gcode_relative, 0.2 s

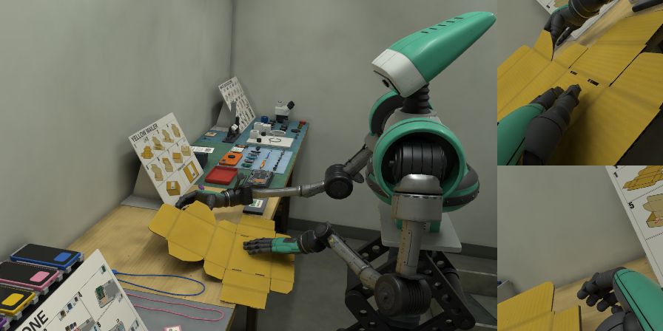R 662 -93 866, 29 90 -32, 94 -21 26, 76, tips 14 1 124, 21 93 126, 4 92 125, -12 92 122, -27 91 108. L 357 -23 759, 29 -6 -96, -93 20 -29, 33, tips 55 -104 74, 27 -145 94, 4 -158 96, -18 -148 94, -40 -123 85. Base. Camera 205 1251 1540, 18 -92 -33, -97 -21 6

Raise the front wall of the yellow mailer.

T1 G91 G1 X0.0 Y0.0 Z0.0 A0.0 B0.0 C0.0 S76.5
T2 G91 G1 X-1.1 Y0.0 Z0.9 A0.5 B0.3 C0.0 S17.7
T2 M100 (middle) -0.1 1.3 1.0
T2 M100 (ring) -0.2 -0.3 -0.1
